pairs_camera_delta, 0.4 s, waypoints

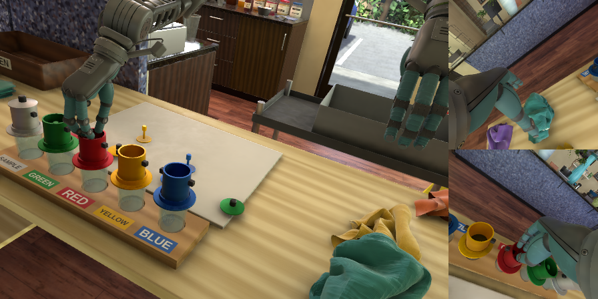R -255 -40 629, -16 86 49, -52 35 -78, 12, tips 14 33 124, 24 59 126, 6 60 125, -10 43 56. L 241 -41 452, -15 86 49, 44 -38 81, 96, tips 15 12 123, 21 -106 124, 4 -106 125, -13 -107 122. Camera 471, 15 -86 -49

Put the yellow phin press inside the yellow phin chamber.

R: position x=+2 y=-10 z=-2 grip=+1 thumb thumb_x=+0 thumb_y=+0 thumb_z=+0 index index_x=+0 index_y=+1 index_z=+0 middle middle_x=+0 middle_y=+0 middle_z=+0 ring ring_x=+0 ring_y=-2 ring_z=+8 | L: position x=+0 y=+0 z=+0
